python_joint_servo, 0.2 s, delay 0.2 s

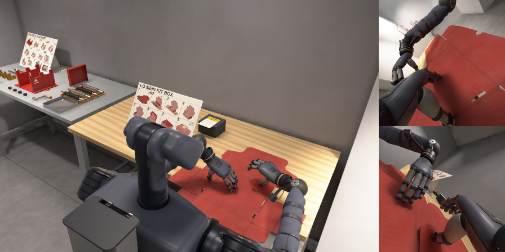R joints 41 13 -15 71 85 -63 -71, 670 -64 849, 36 55 -75, 20 74 64, 62, tips 16 10 124, 21 87 125, 4 87 125, -12 88 122, -27 88 110. L joints 47 19 -34 88 66 -85 -57, 574 56 815, 24 -3 -97, 6 100 -2, 96, tips 15 10 123, 21 -102 125, 4 -106 126, -13 -107 122, -28 -104 102. Torso joints 581. Base. Camera -378 -363 1696, 74 46 -50, 54 -84 2
right.servo_j([0.719, 0.234, -0.259, 1.232, 1.490, -1.099, -1.239])
right.gripper.move(0.062)
right.move_thumb(0.016, 0.010, 0.124)
right.move_index(0.021, 0.087, 0.125)
right.move_middle(0.004, 0.087, 0.125)
right.move_ring(-0.012, 0.088, 0.122)
right.move_little(-0.027, 0.088, 0.110)
left.servo_j([0.814, 0.324, -0.591, 1.538, 1.153, -1.484, -0.999])
left.gripper.move(0.096)
left.move_thumb(0.015, 0.010, 0.123)
left.move_index(0.021, -0.102, 0.125)
left.move_middle(0.004, -0.106, 0.126)
left.move_ring(-0.013, -0.107, 0.122)
left.move_little(-0.028, -0.104, 0.102)
torso.move(0.581)
base.move(0.000, 0.000, 0.000)

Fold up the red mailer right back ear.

right.servo_j([0.748, 0.232, -0.284, 1.189, 1.490, -1.127, -1.255])
right.gripper.move(0.066)
right.move_thumb(0.015, 0.006, 0.124)
right.move_index(0.021, 0.088, 0.126)
right.move_little(-0.027, 0.089, 0.110)
left.servo_j([0.812, 0.323, -0.600, 1.523, 1.142, -1.484, -1.006])
left.gripper.move(0.085)
left.move_thumb(0.017, 0.008, 0.123)
left.move_index(0.022, -0.091, 0.128)
left.move_middle(0.005, -0.106, 0.126)
